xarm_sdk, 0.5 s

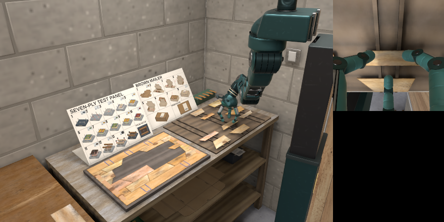R 352 -397 57, 0 0 -100, -69 -72 0, 55, tips 0 -36 153, 31 18 153, -31 18 153. Base. Camera -193 1074 867, 50 -75 -44, -84 -55 -3
arm.set_servo_cartesian([352.3, -397.1, 57.1, 180.0, 0.2, -43.9])
arm.set_gripper_position(316)
arm.move_thumb(0.0, -35.6, 152.5)
arm.move_index(31.1, 18.0, 152.8)
arm.move_middle(-30.9, 17.9, 152.9)
base.move(0.0, 0.0, 0.0)

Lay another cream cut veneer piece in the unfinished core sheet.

arm.set_servo_cartesian([354.3, -397.5, 34.0, 180.1, -0.2, -43.9])
arm.set_gripper_position(315)
arm.move_thumb(0.0, -35.7, 152.5)
arm.move_index(31.0, 18.3, 152.8)
arm.move_middle(-30.7, 18.1, 153.0)
